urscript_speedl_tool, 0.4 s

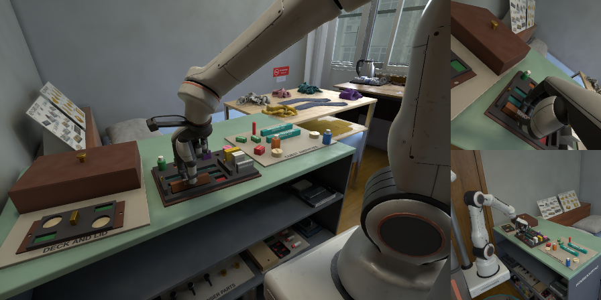R -123 368 577, 4 100 -9, -45 9 89, 11, tips 21 50 176, 33 82 178, 9 82 178, -14 60 79, -31 60 72. Base. Camera 419, -2 44 90, 100 5 0

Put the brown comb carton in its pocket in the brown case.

speedl(in_tool([0.002, -0.008, 0.016, -0.25, -0.04, 0.01]), a=5)
rq_move(255)
set_thumb([0.000, 0.000, 0.000])
set_index([0.002, 0.003, 0.002])
set_middle([0.000, 0.000, 0.000])
set_ring([0.000, 0.000, 0.000])
set_little([0.000, 0.000, 0.000])
set_base([0.000, 0.000, 0.000])
